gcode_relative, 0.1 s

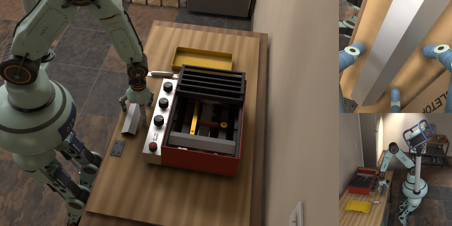R 341 96 866, -4 0 -100, 100 0 -4, 100, tips 0 -60 146, 46 27 145, -53 31 145. Base. Camera 634 -758 1954, -12 62 -77, 98 20 0

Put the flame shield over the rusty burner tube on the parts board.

G91 G1 X0.3 Y0.0 Z4.5 A0.0 B0.0 C0.0 S120.1
M100 (middle) 1.1 -1.2 -0.2
